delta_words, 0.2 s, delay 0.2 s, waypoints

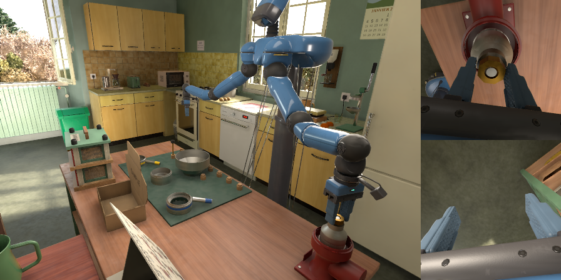R -197 500 2090, 0 100 0, 15 0 -99, 94. L 387 453 606, 0 100 1, -95 0 -30, 41. Base. Camera 1453, 1 34 94, 100 -2 0

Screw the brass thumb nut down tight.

R right 0 L down 3 ccw 28 open 5 B500500500
